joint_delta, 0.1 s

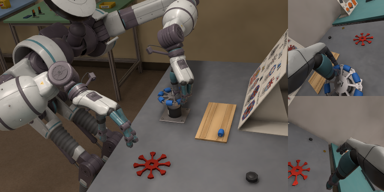R joints 65 85 -11 135 52 -77 55, 641 -417 202, 31 -12 -94, 94 -14 32, 119, tips 21 -14 152, 30 130 154, 6 130 155. L joints 142 40 -100 120 77 -59 57, 661 -18 112, -10 -5 -99, -86 51 6, 6, tips 21 -40 153, 24 -76 154, 9 -56 78. Torso joints 286. Camera 1196 -1034 815, -49 71 -50, 85 51 -13

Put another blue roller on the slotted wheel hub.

R501499500500500499499500t500500500m500500500 L500500500500500500500494t501495499i500504499m500501501
